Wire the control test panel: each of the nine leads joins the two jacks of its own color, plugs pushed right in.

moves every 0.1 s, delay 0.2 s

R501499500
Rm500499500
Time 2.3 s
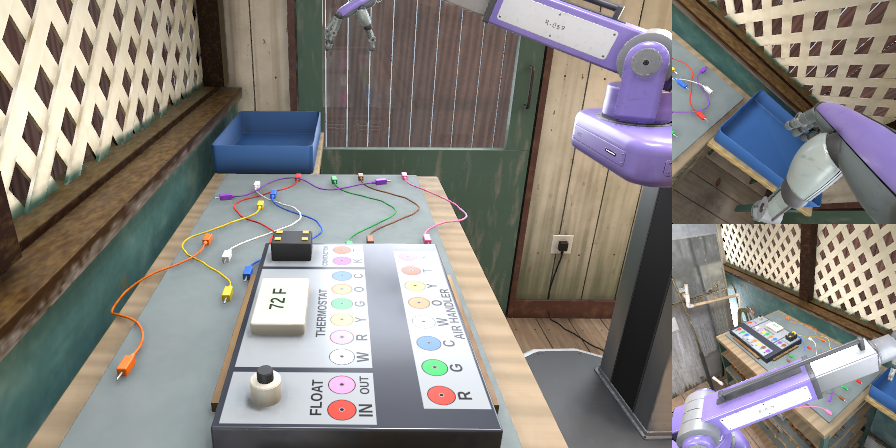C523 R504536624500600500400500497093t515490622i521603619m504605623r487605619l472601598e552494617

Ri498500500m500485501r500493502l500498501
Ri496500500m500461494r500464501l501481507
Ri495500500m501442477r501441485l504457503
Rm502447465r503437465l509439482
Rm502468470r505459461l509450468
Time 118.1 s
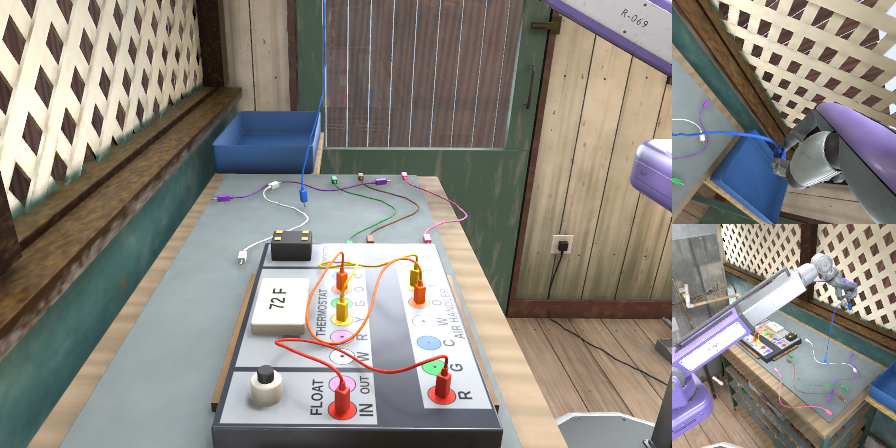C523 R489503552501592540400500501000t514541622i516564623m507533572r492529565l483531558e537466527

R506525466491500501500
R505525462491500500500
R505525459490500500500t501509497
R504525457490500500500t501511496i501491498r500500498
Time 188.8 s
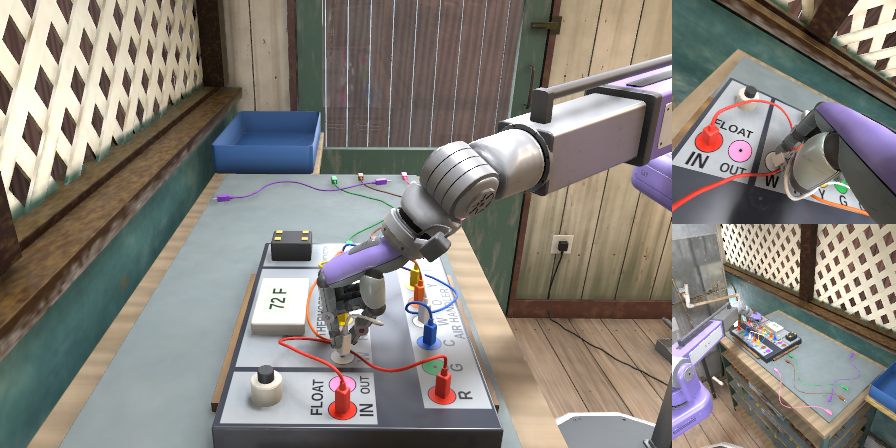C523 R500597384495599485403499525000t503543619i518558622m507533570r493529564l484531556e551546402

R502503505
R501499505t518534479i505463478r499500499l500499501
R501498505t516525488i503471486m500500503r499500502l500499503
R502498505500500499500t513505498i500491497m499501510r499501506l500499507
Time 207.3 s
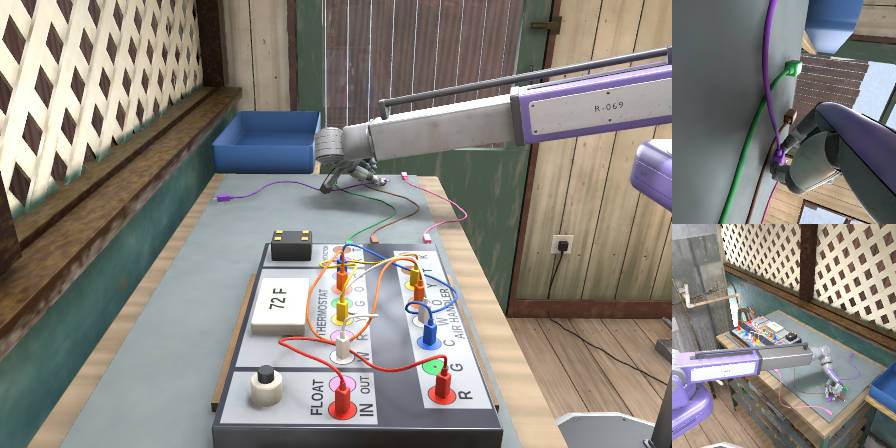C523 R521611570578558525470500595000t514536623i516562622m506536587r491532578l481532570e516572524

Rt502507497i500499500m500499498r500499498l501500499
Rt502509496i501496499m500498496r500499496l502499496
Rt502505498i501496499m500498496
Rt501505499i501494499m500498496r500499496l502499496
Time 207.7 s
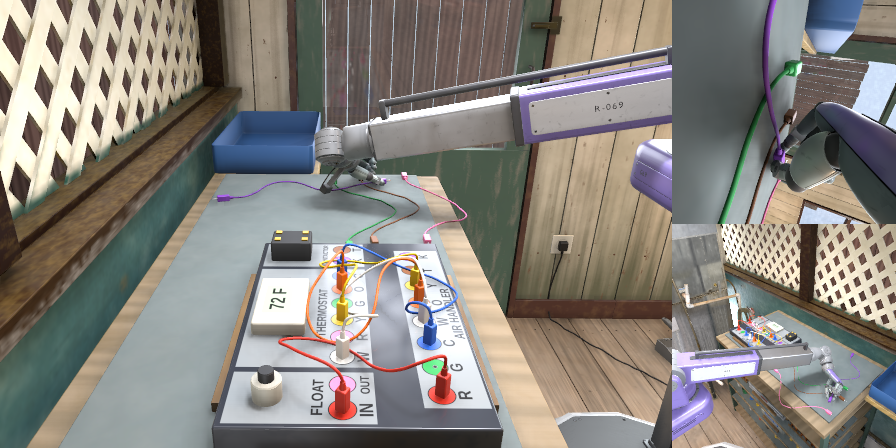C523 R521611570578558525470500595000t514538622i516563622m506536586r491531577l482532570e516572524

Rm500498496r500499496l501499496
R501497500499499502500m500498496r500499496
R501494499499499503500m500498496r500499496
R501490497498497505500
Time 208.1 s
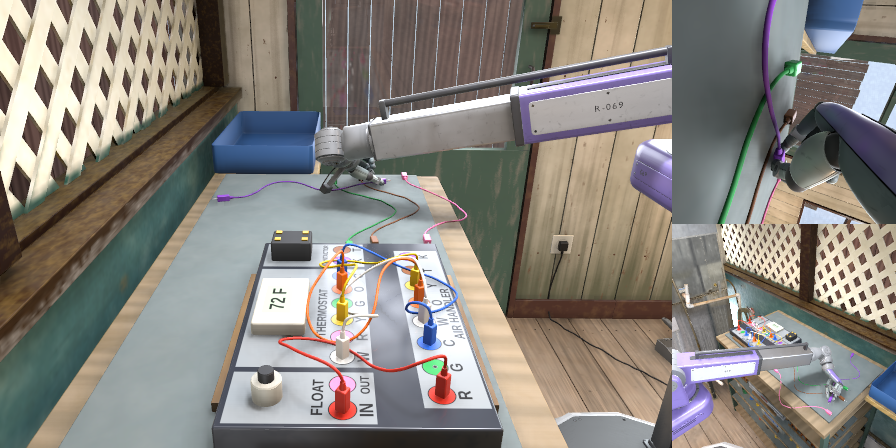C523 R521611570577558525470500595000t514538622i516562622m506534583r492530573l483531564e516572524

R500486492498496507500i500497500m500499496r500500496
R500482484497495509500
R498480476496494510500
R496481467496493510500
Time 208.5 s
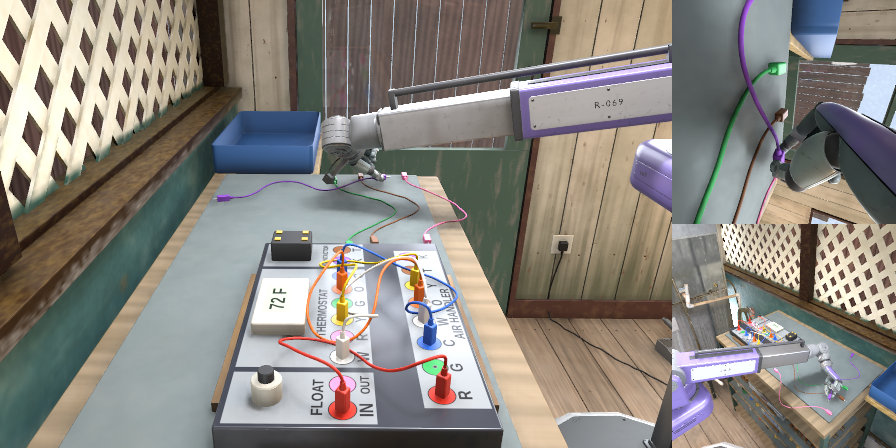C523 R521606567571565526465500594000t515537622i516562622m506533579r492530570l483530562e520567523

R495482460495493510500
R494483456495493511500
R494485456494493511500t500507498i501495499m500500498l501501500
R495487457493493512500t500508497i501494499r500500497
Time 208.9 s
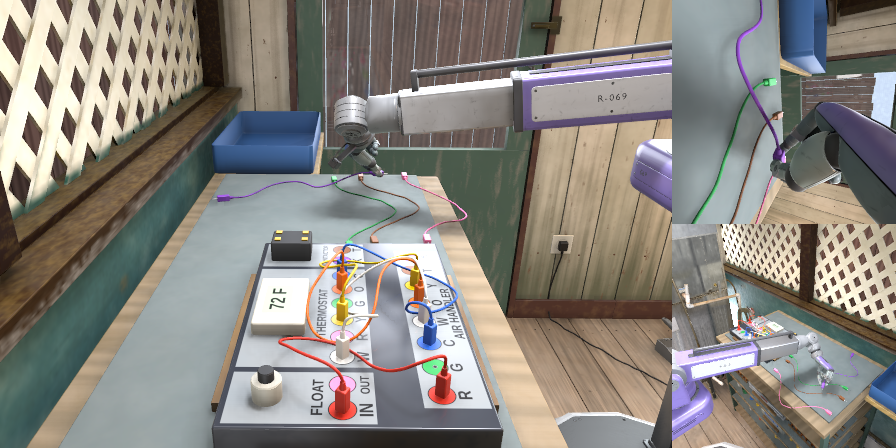C523 R518599552558577528456500590000t515538622i516562622m506533578r492530570l483530562e528555511

R495488458492492513500t500509497i501492499m501500497r500500496l501500498
R495489460491492513500t501509496i501491498m501499496l501500498
R495490460491491513500t501510496i501490498m501499496r500500496l500500497
R495490460491491513500t502512495i502489497m500499496r500500496
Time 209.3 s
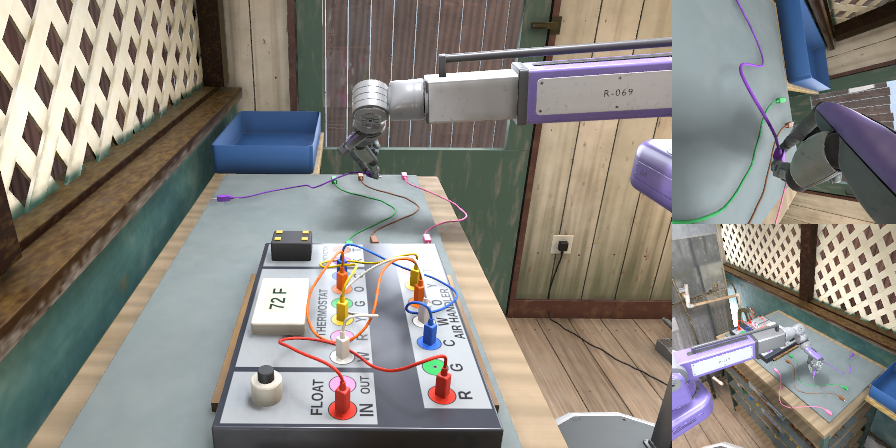C523 R515594534539588526445500584000t514538622i516562622m507533576r492530568l483531560e537547498

R495491461490491512500m500500497
R495492462489492511500m500500497r500499497
R495492461489491511500l501500500
R495492461489491511500
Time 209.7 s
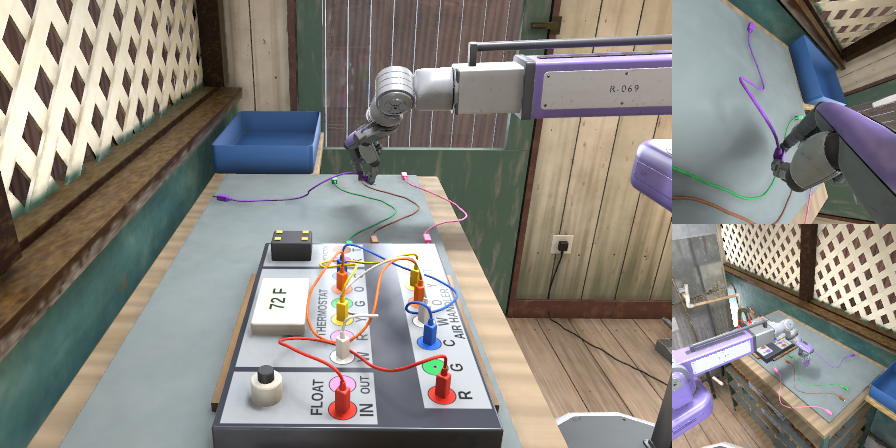C523 R512590516520597517435500576000t514539622i516562622m507532572r492530565l483531557e547540488

R495492461489491511500
R495493462488491511500
R494493463487491511500
R494493462487491510500
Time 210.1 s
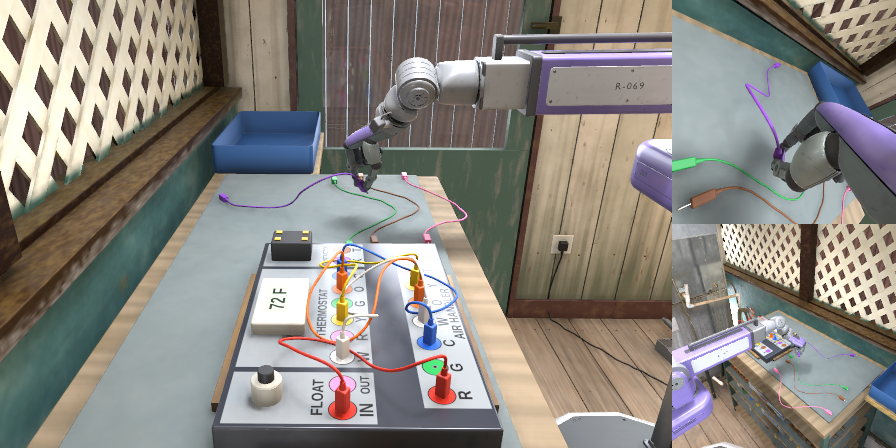C523 R509587498503600503425500567000t514539622i516562622m507532570r492529564l483531557e555537482

R494493462487492509500
R494493462487491509500
R493494463487491509500
R493494463486491508500
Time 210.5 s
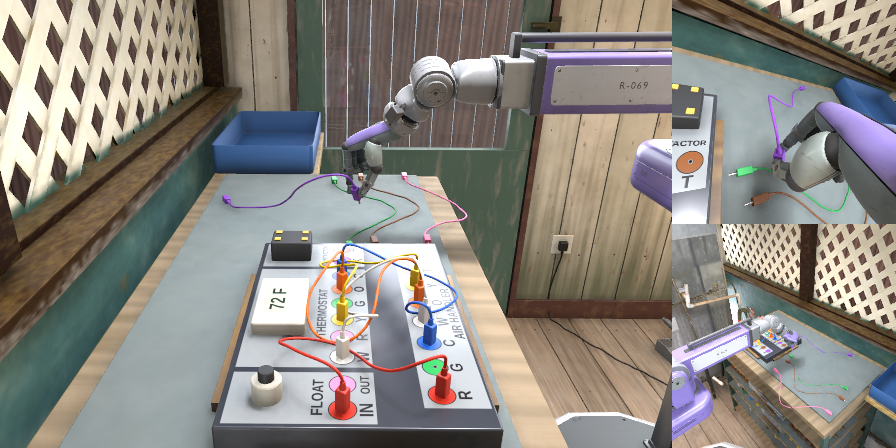C523 R505584479488598482416500555000t514539622i516562622m507532570r492529564l483531557e561536477

R493494463486491508500t501510496i501488497
R494495464486491507500
R494497465486492507500
R494502470488493506500
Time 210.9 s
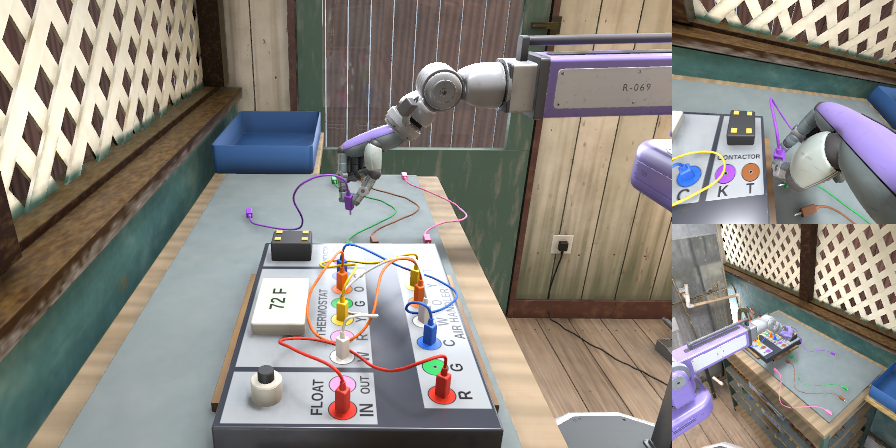C523 R502582464482592464411500545000t514539622i516562622m507532570r492529564l483531557e563536474

R495509476490494504500
R496515484493495503500
R498519490495497502500
R499518496
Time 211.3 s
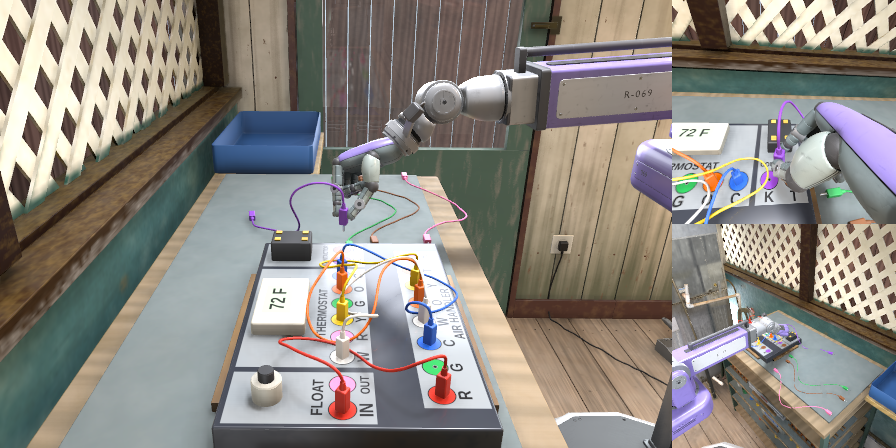C523 R500584451480583448407500536000t514539622i516562622m507532570r492529564l483531557e562541472

R500516499t501507498i501492498
R501510501t501504499i500496499m500500502r499501500l501500502
R501505501m500500504r499501501l501500503
Rm500501504r499501502l501500504
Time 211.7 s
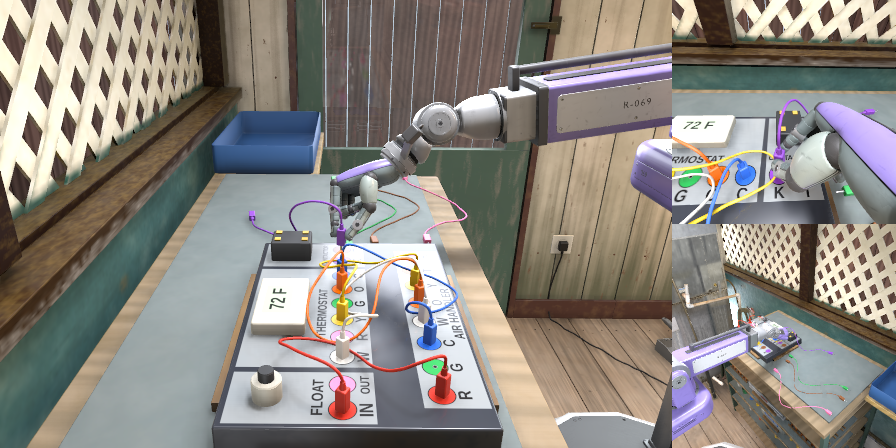C523 R500591448480581445406500534000t514538622i516562622m507532570r492529564l483531557e562548471

R500500501i501495499m499501504r500500502l501500504
hold
R501499501
hold
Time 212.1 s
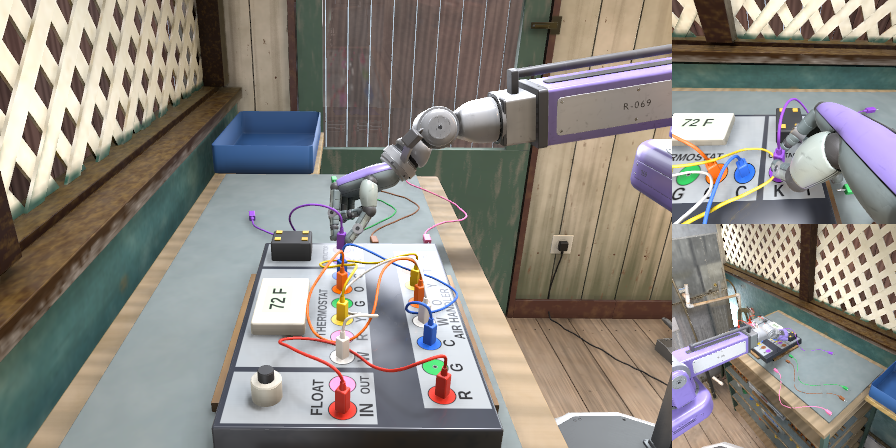C523 R499592449480581445406500534000t514538622i516562622m507533575r492530567l483531560e561550471

hold
hold
R501499502
hold
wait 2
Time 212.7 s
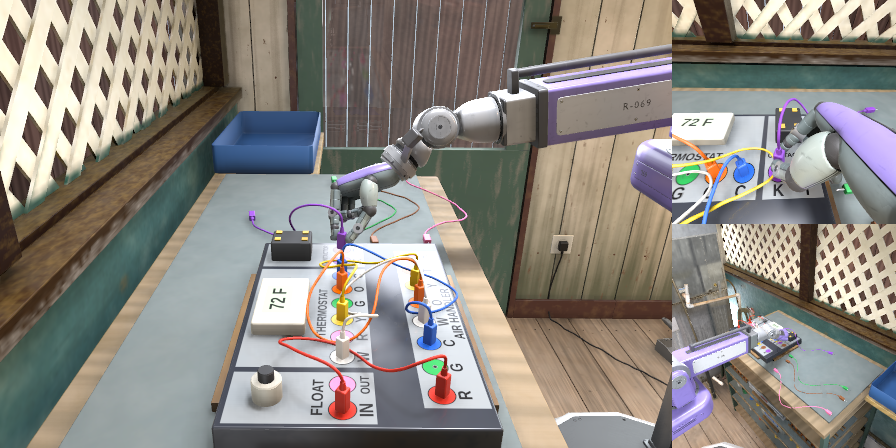C523 R500592449480581446406500534000t514538622i516562622m506533576r492529568l483530561e562550472

R501501501
R501503501
R501504501
R501504500
R500502499
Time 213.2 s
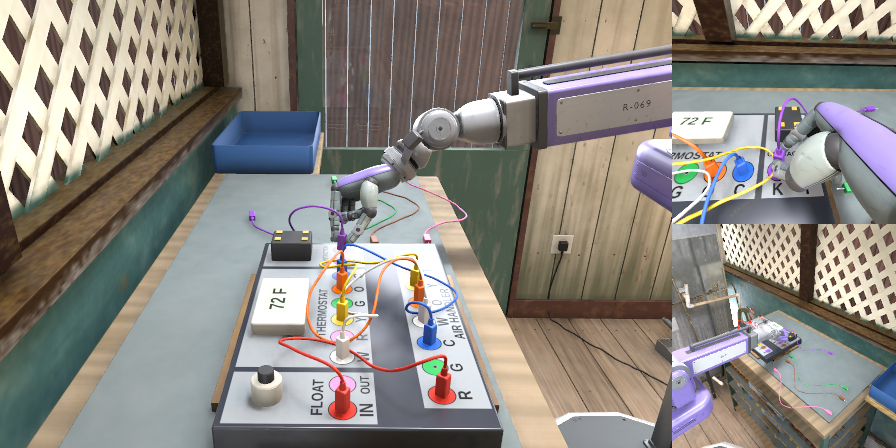C523 R500593449480581445406500534000t514538622i516562622m506533576r492529568l483530561e562550472

R500500497
R499499494
R498499491
R497499489
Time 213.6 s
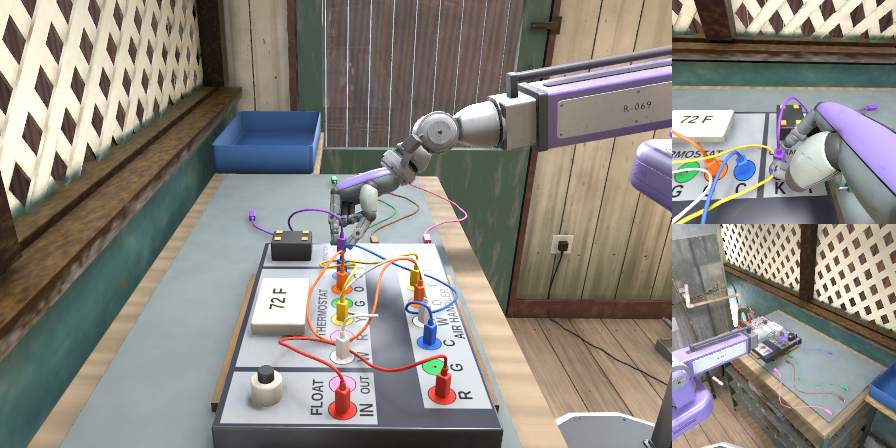C523 R500594448480581445406500535000t514538622i516562622m506533576r492529568l483530561e562551471

R498499489
R499498493
R500497498
R501495505
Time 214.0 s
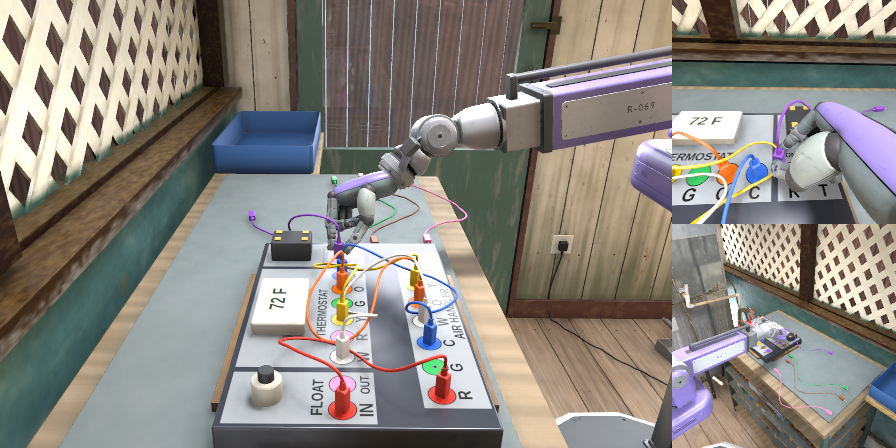C523 R498594443480581446406500535000t514538622i516562622m506533576r492529568l483530561e560551467

R503495511
R505497514
R504499513
R503500508
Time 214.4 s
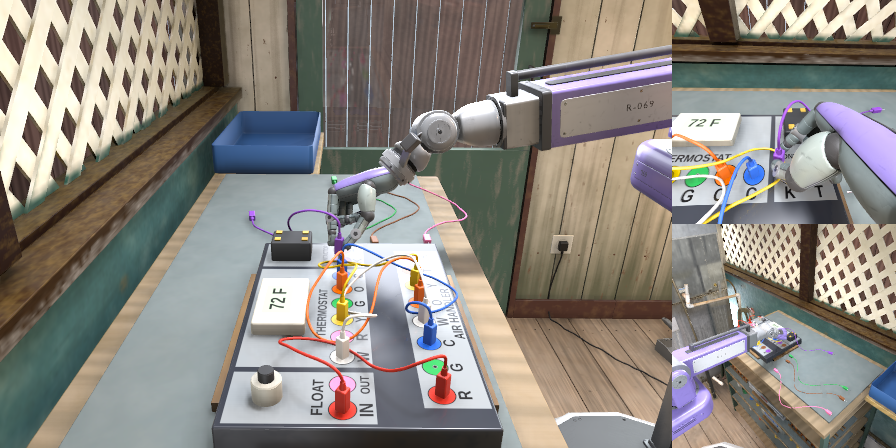C523 R499593446480581445406500534000t514538622i516562622m506533576r492529568l483530561e561550468

hold
hold
hold
R500500501499500500500
R500502502
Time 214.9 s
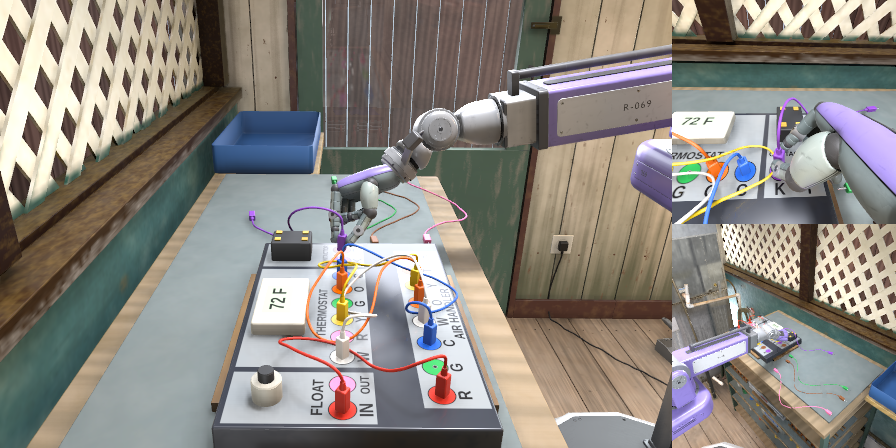C523 R500593448480581445406500534000t514538622i516562622m506533576r492529568l483530561e562550471

R500504502499500500500
R500504501501500499500
R500503499507500497500
R500501498514500495500
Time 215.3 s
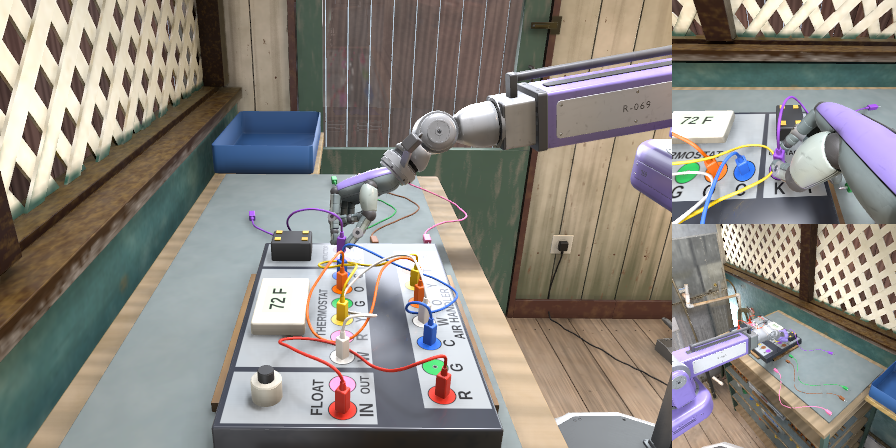C523 R500594448480581445406501534000t514538622i516562622m506533576r492529568l483530561e561551472

R500500497518500493500
R499499498519500493500i500494499r499500500l501501502
R499500498519500493500t500506498i500493499r499500499l501501501
R500500498517500494500t501507497i501492498m500499498r500500497l501500500
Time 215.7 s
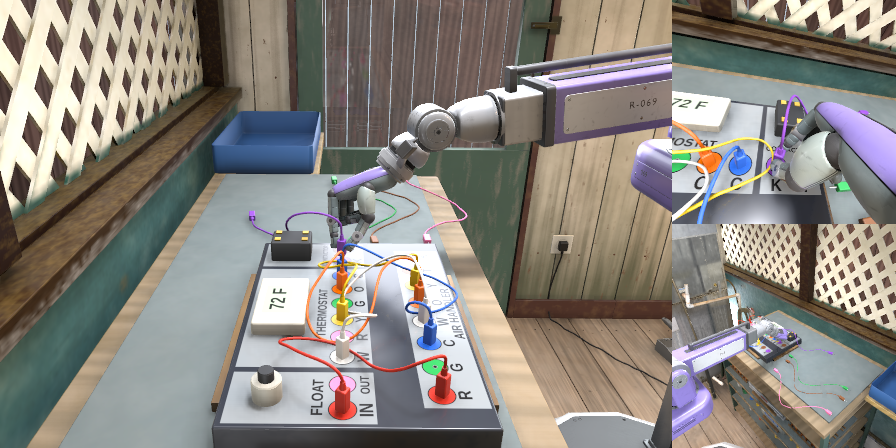C523 R500595448487592463406501535000t515538622i516562622m506533576r492529568l483530561e559548466

R500500499511500496500t500509497i501491498m501499497l501500498
Rt501510497i502490498m501499496r500500496l501500497
Rt501511496i502489497m500500496r500500496
Rt502514495m500500497
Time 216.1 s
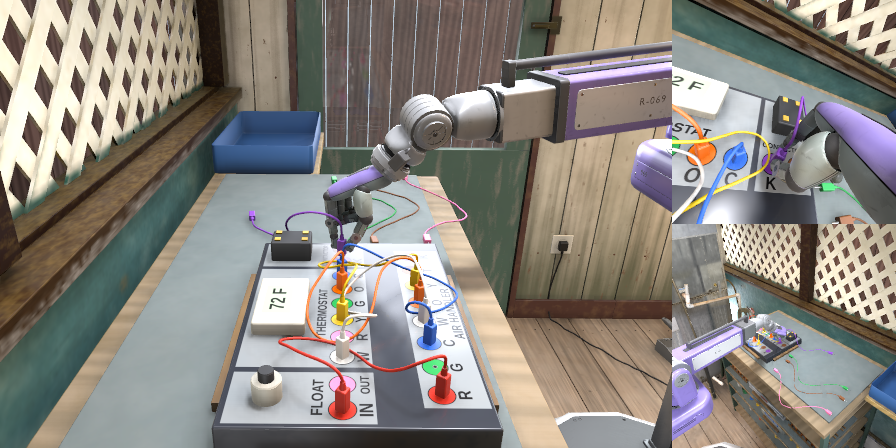C523 R499595448494598482406500535000t515538622i516562622m507532573r492529566l483531559e554544456

hold
Rt502521491i502482494m500500501l501500501
R501501500500500501500t505532482i506468487m500500502r499500500l501500502
R502503499501500503500t507541472i509457477r499500499
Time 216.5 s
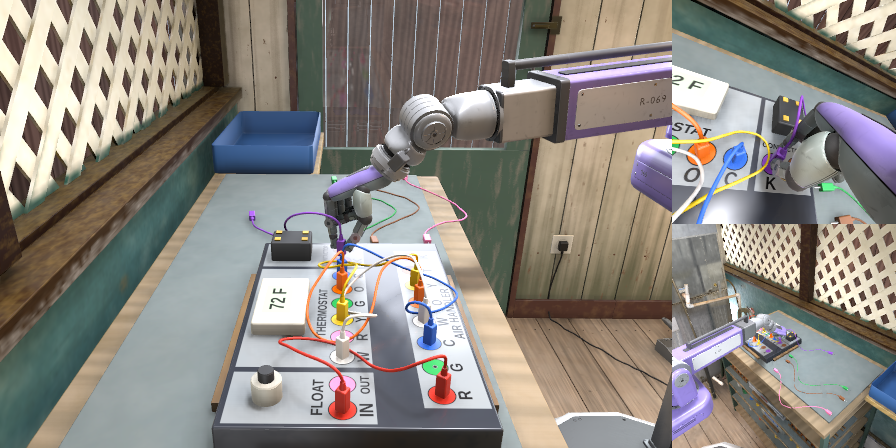C523 R499595448494598482406501535000t515539622i516562622m507533570r492529565l483531557e554544456

R502506499m500500499l500500501
R502508500501500502500l501500500
R501509501r500500498
R501509501500500501500t507539473i509457476l501500499
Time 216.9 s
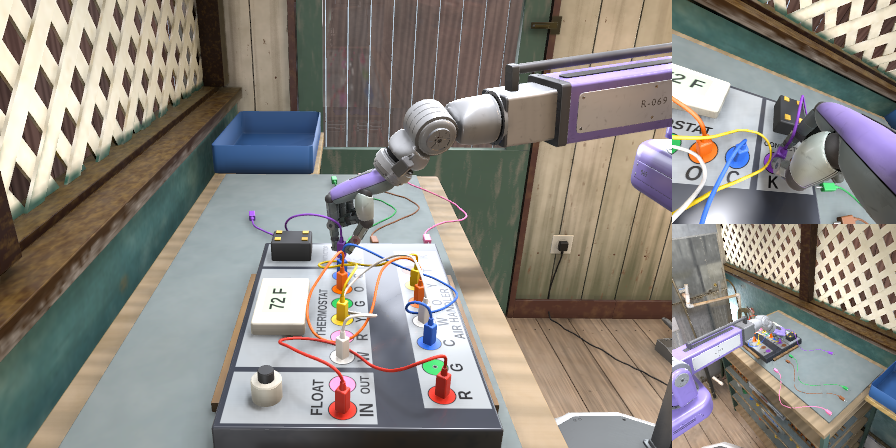C523 R500596447491598483406497535000t515541621i516562622m507533571r492529565l483531558e556546455

R501510501
R500510500
R500508500
hold
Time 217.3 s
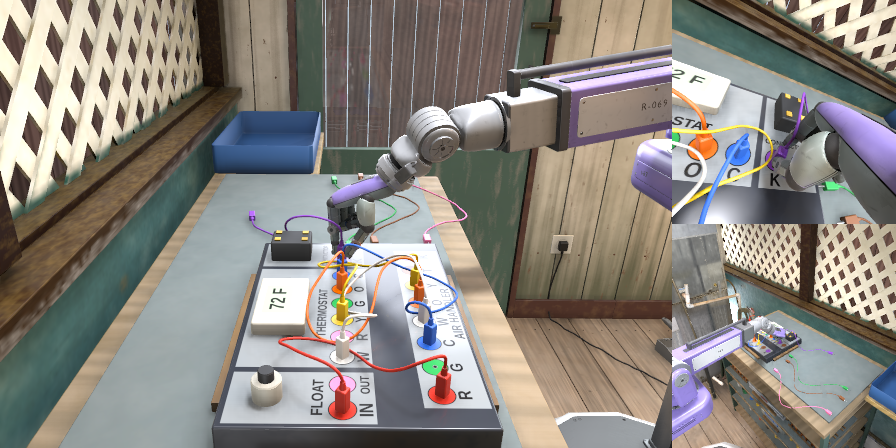C523 R500598448489598483406495535000t515542621i516562622m507533571r492529564l483530557e557548455

hold
R499506500t507536476i508459479m500500499
R499503501t505530482i506466485
R499501501t504526486i505471489
R499499501t503523488i504475491
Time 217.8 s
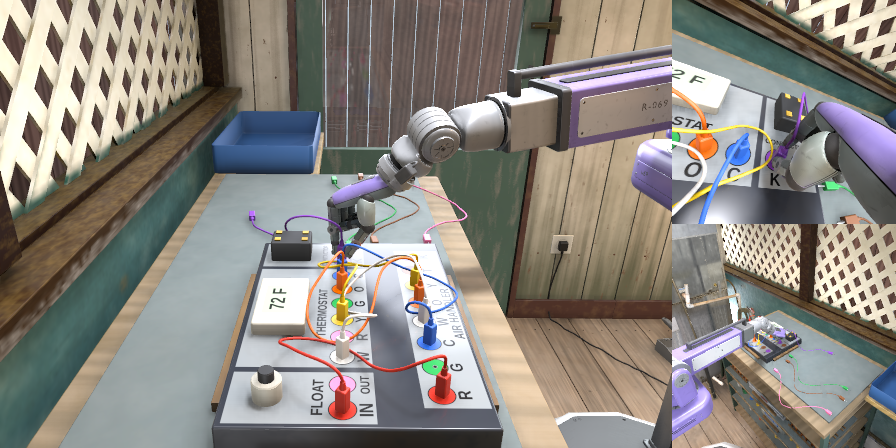C523 R500598448489598484406495535000t515542621i516562622m507533570r492529564l483530557e557548455

R499498501t503521490i503477493
Rt503520491i503479494
Rt503519492i503481495
Rt503517494i503485496
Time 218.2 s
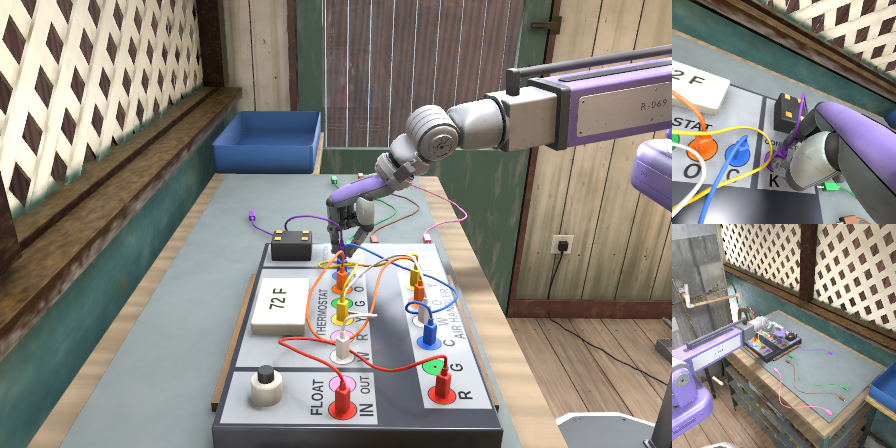C523 R500598448490598484406496535000t514540622i516562622m507533570r492529564l483530557e557547455

Rt502514495i502488497
R501500500t501509496i501492498m500500503r499500502l500500502
R501501500t501499499i500499500m500501506r499501506l500500505
Rt500491499i499504500m499503514r499500509l500500510
Rt500490500i499504501m499502509r500502511l500502511
Rt500490500i499504500m499503509
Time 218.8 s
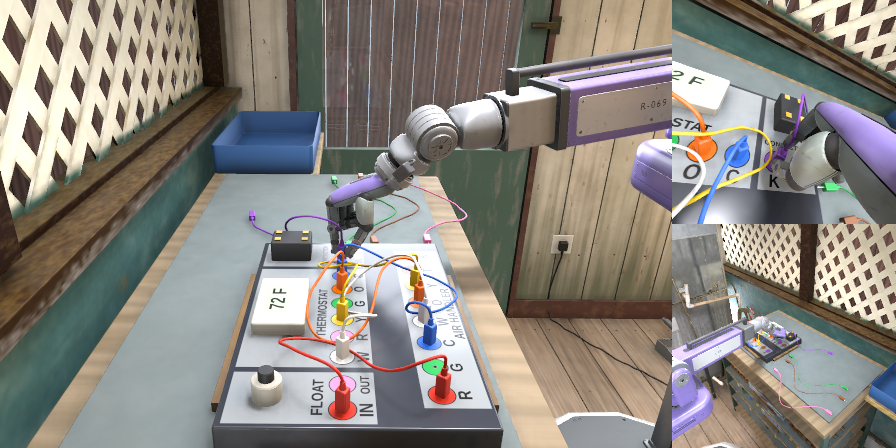C523 R500598448490598483406496535000t514539622i516562622m507533572r492529566l482530558e556547456

Rt501496500m500502506r500502504l500502505
R500498501t501499500i500501500m500501503r500501502
R501493502t500501500i500499500m500501502l500500502
R502486502i500499500m500500501
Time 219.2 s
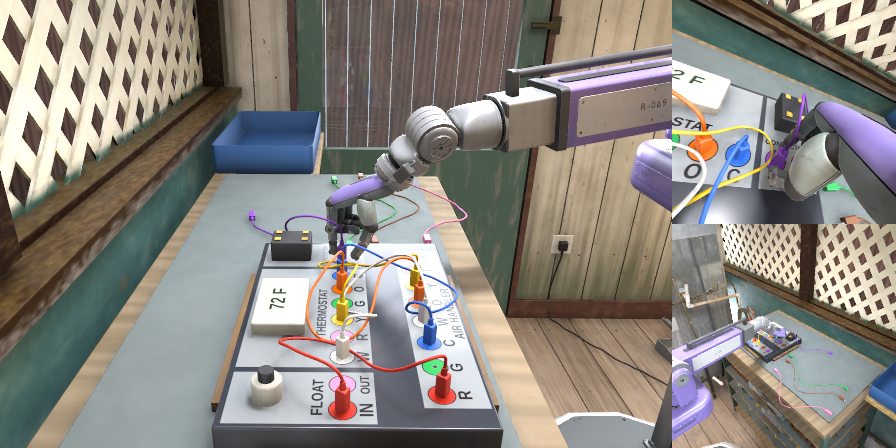C523 R500598448490598483406496535008t515528622i515567623m506536584r492531577l482532569e557548455

R502475503
R502465505
R500460509501499499500
R495462513503497498500t500499500i500502500
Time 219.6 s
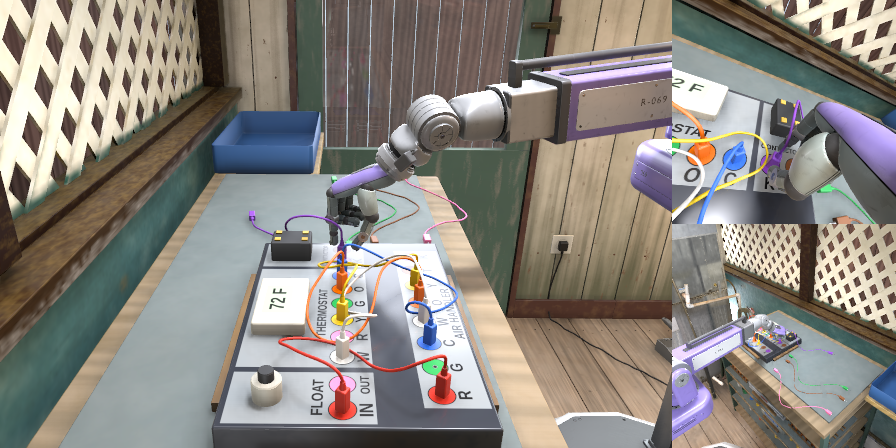C523 R500592448490598483406496535007t515529622i515566623m506536586r492532578l482532571e557543456

R487472520505496496500
R480483527507494495500
R474495533510492495500t500499500
R471502537512492496500
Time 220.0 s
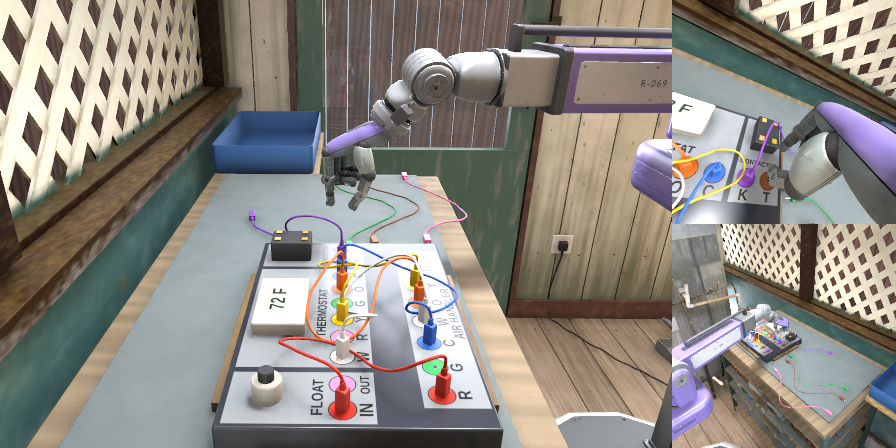C523 R496577455495599489405498530009t515528622i515567623m506536587r492532578l482532571e550528462

R469506539512491497500
R468508539513490498500
R469509539513491499500
R470510539513491499500
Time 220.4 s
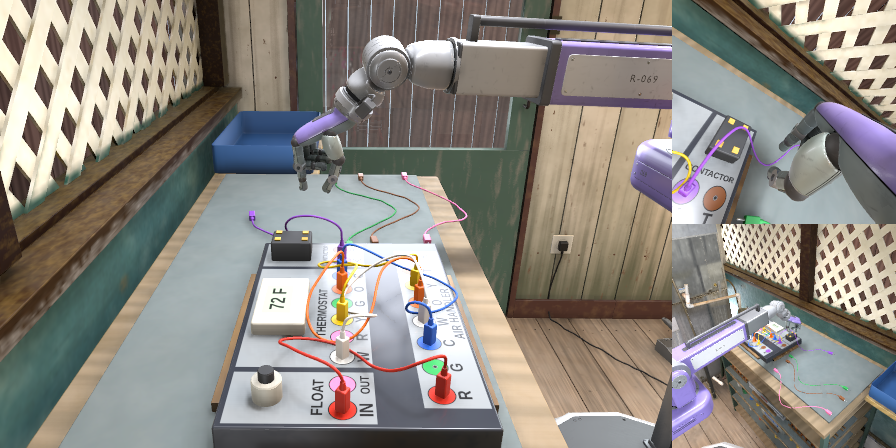C523 R485577469501600503402500519009t515528622i515568623m506536587r492532578l482532571e538528468

R470513540514491499500
R470516540514491500500
R471517539514491501500
R472519538513491501500
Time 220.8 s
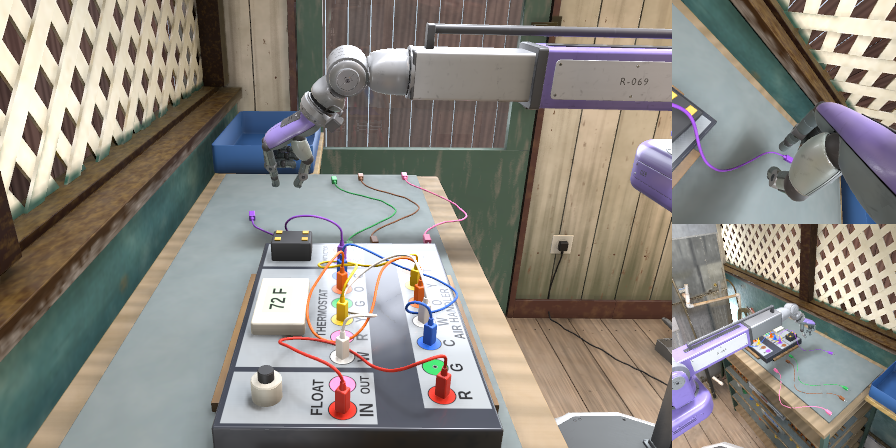C523 R472582487502597522400500505009t515528622i515568623m506536587r492532578l482532571e524533478

R474520537512491501500
R477521533511492502500
R482520526509494502500
R488517519506496501500
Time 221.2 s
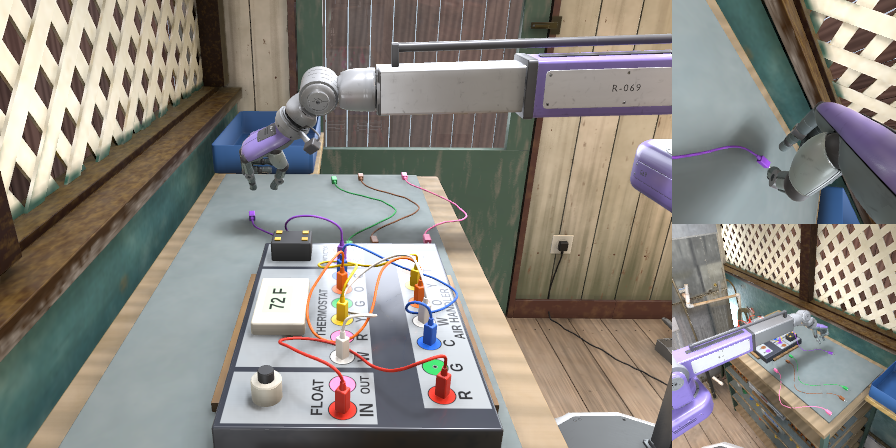C523 R459591504497591540400501491009t515528622i515568623m506536587r492532578l482532571e513542488

R494511511504497501500
R498507505
hold
hold
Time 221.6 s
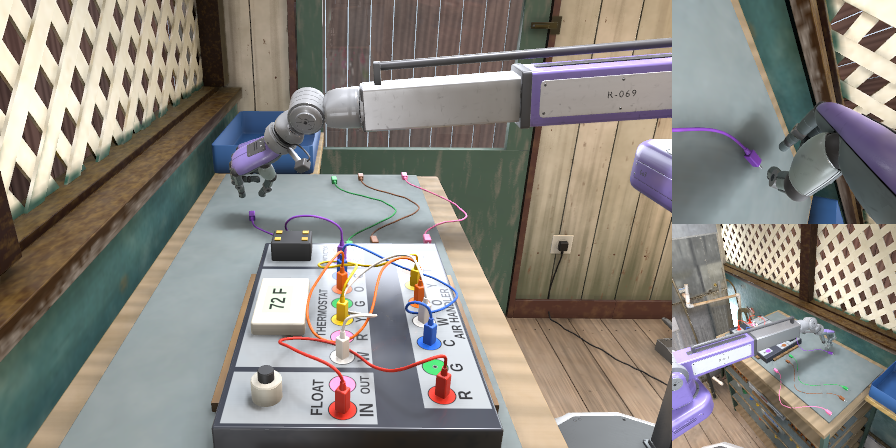C523 R452598513493587549401500484009t515528622i515568623m506536587r492532578l482532571e508550493

R501499500
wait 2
R501501500503500501500
R501504500506500501500
R501507499511500502500
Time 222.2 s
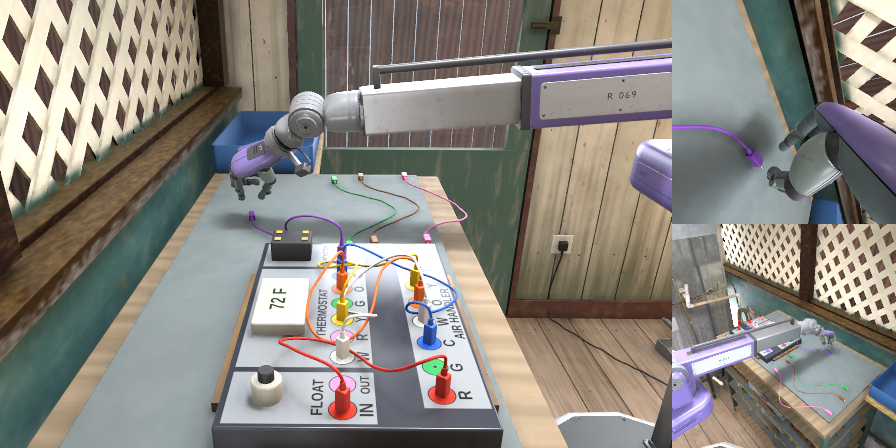C523 R452599513492587549401500484009t515528622i515568623m506536587r492532578l482532571e508551493

R501510499515500503500
R501512498517500503500
R501512498518500503500
R501512497516500502500
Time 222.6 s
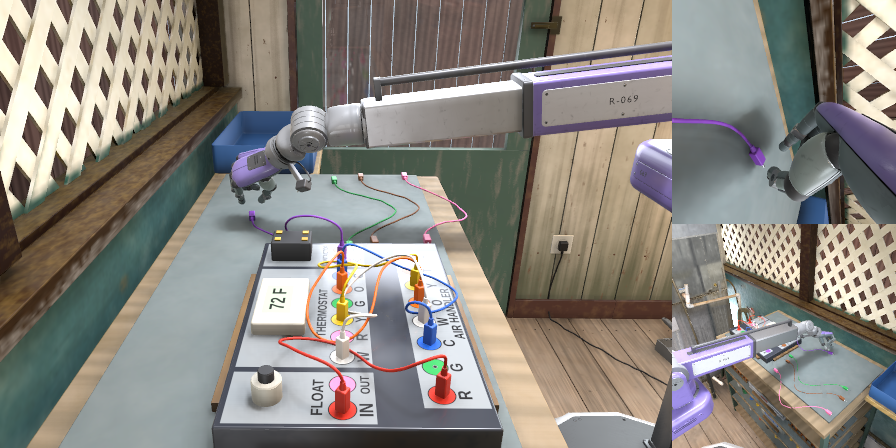C523 R452602513490578562401500484009t515528622i515568623m506536587r492532578l482532571e509557488

R501512498513500502500t500502500i500497500
R501511500509500502500t500505500i500494499
R501509500
R502507501501500500500t500504500
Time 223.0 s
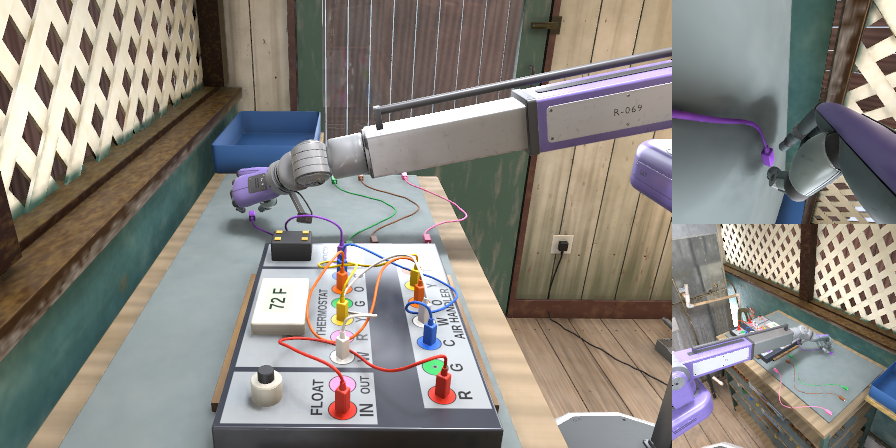C523 R452607512487561578401500484009t515528622i515567623m506536587r492532578l482532571e510568480

R501504501t500504500i500501500
Rt500504500
Rt501504500
Rt502505500
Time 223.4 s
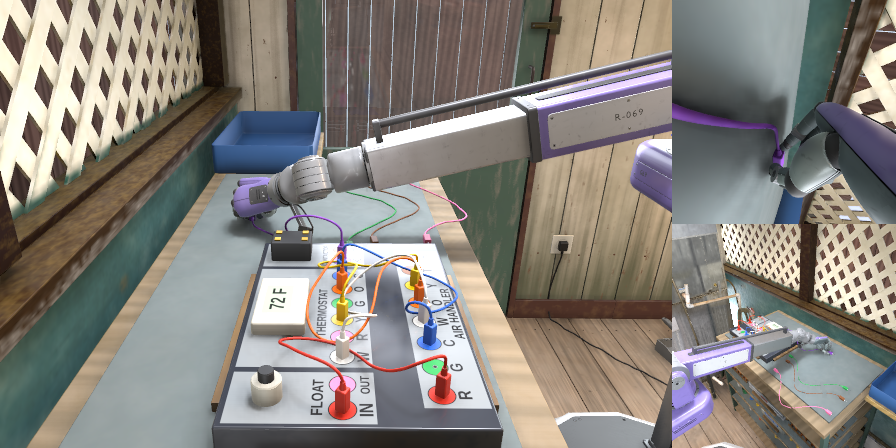C523 R452611512487558580401500484002t514533622i516562622m506536587r492532578l482532571e510572479

Rt502505500i500501501
Rt501506500i499506501
Rt501506500
Rt501507499
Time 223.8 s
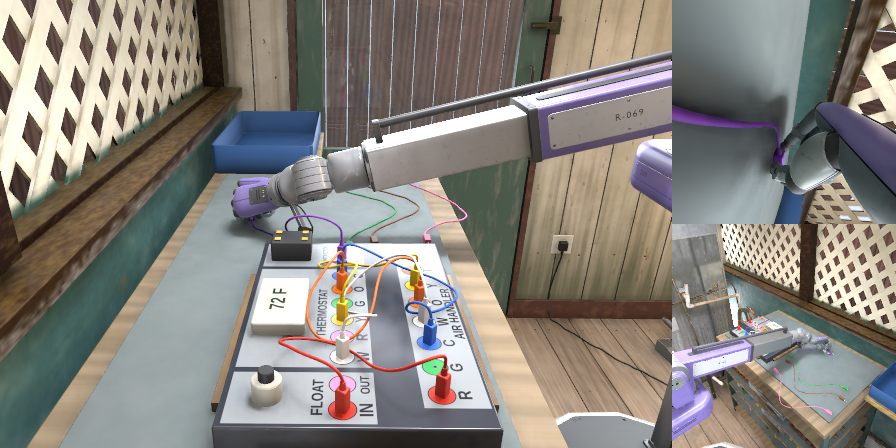C523 R452611512487558580401500484000t514536623i516564622m506536587r492532578l482532571e510572479

Rt502504499i500498500
Rt502508497i501492499m500499499r500499498l501500499
Rt503512495i502487498m500498496r500499496l501500497
Rt503514494i502487497l502499496
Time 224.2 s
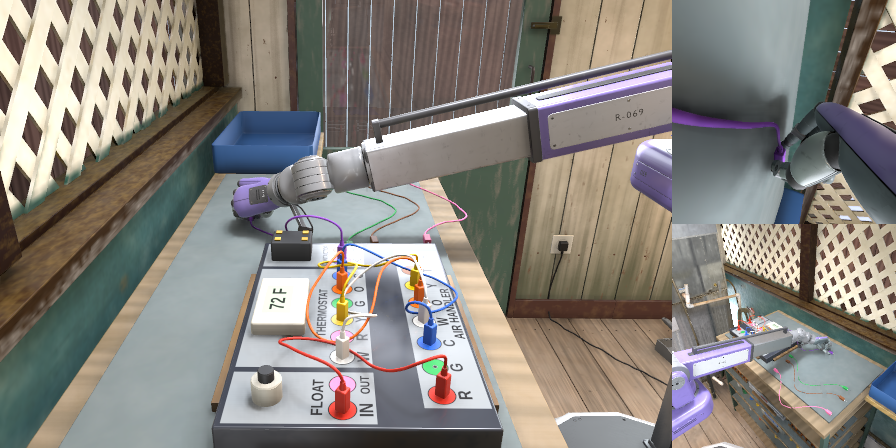C523 R452611512487558580401500484000t513538623i515569623m506537587r492532578l482532571e510572479

R501499501t503512495i502491498m500498496r500499496l502499496
R501496501498499500500t502511496i501493499m500498496r500499496l502499496
R502492500496498500500t502507498i500497500m500498496r500499496l501499496
R505487498494498499500t501506498m501498496r500499496
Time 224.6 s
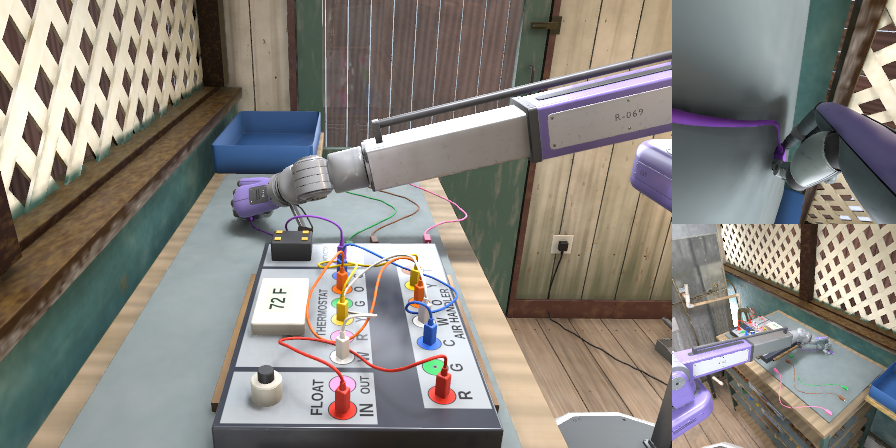C523 R452611513487558580401500484000t514540622i516563622m506536585r492531575l483531567e510572479

R510483494491497498500m501498496r500499496l500500498
R517479489489496498500m501499496r500499496l500501499
R523476484487496497500
R528478479486495497500m500499496r499500498
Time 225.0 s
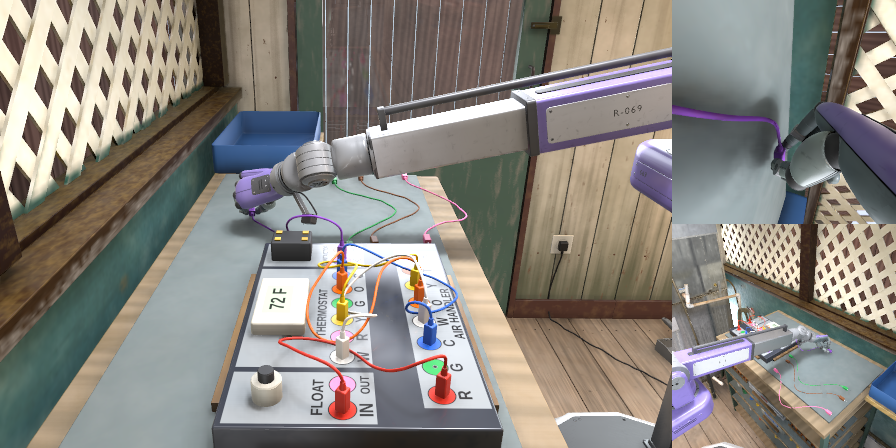C523 R454607511485565574402500481000t515539622i515564622m507535582r492529571l483530562e513566481

R531480476486495496500t501508497i501494499m500499496r499500498l501500500
R533483477485495496500t500509497i501493499m500499496r500500497l501500499
R532485477484495495500t500510496i501492498m500499496r500500496l501500498
R530487479483494494500t501512495i501491498m500499496l501500497
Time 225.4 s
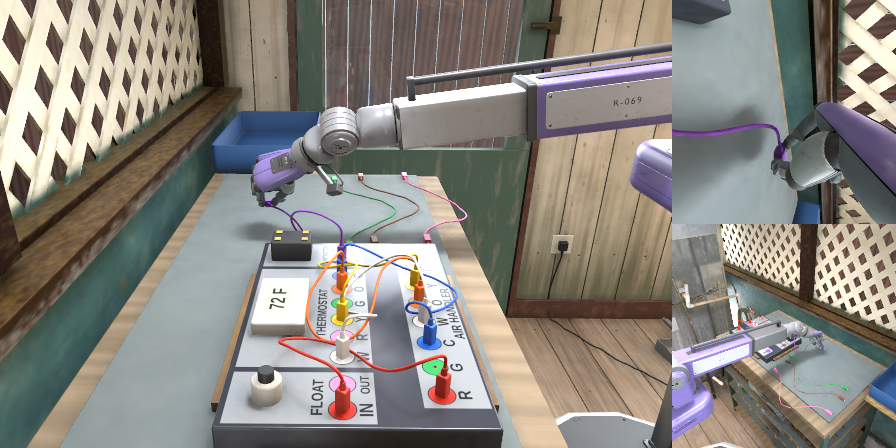C523 R465598502484579559403500474000t515540622i516564622m507535579r492529569l483531561e524553482

R529488479483494494500t502513495i502489498m500499496r500500496
R529489480483494494500t502512495m500499496
R530490479483494493500m500499496r500500497
R529491479483494492500
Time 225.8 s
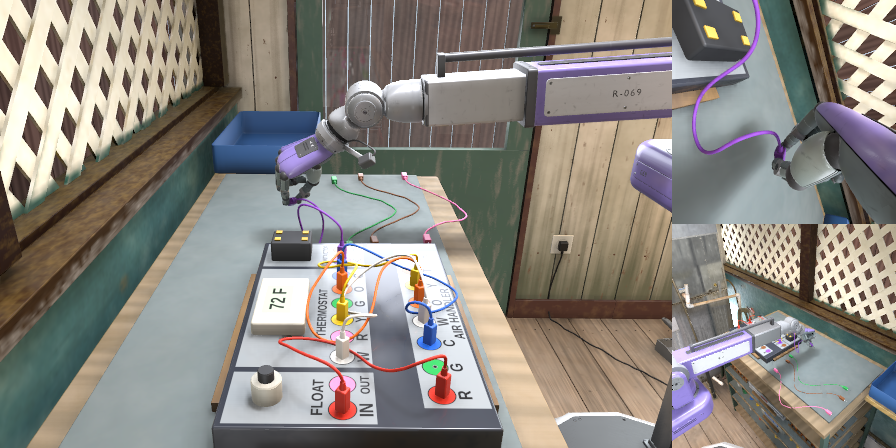C523 R477593491486591538406500466000t514540622i516564622m507534575r492529566l483531558e535544484

R529491480483494492500
R529493481483494492500
R529494480483494492500
R528495480484494491500
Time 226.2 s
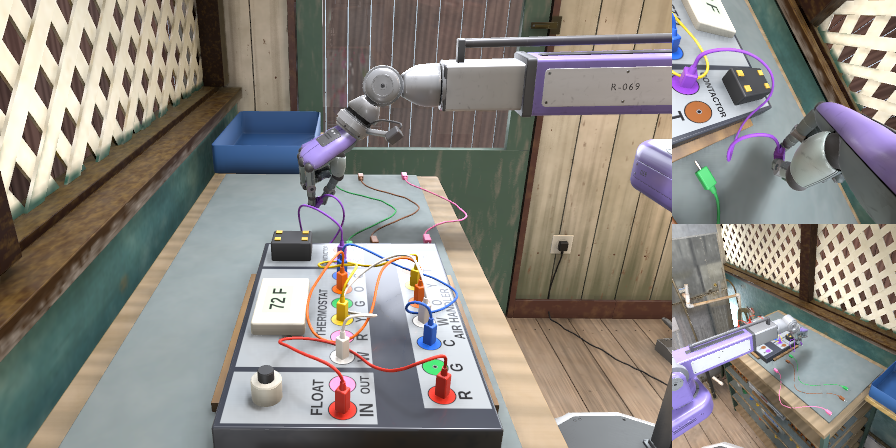C523 R490589482493599514409500458000t514540622i516563622m507533571r492529564l483531557e542538488

R529496480484494490500
R528498480484494490500
R528499480484494490500
R528499480485494490500
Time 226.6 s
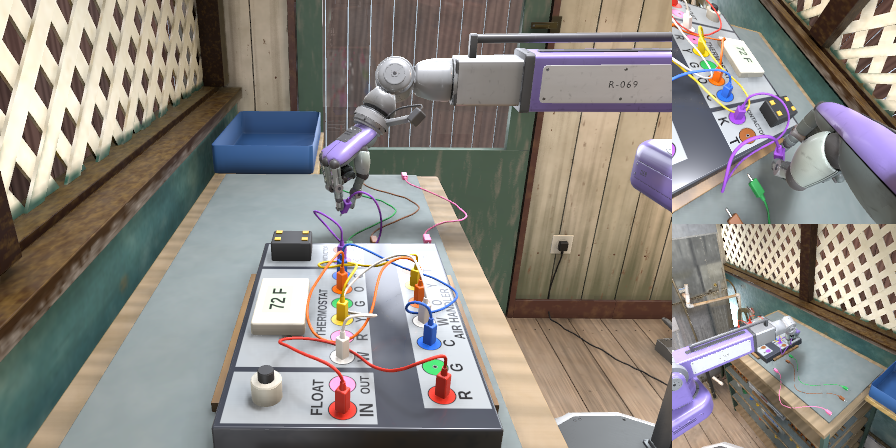C523 R502587472505599491414500450000t514540622i516563622m507533571r492529564l483531557e547537491

R529500481485494489500
R528503481485494489500
R525504482486494489500
R522507485489495490500
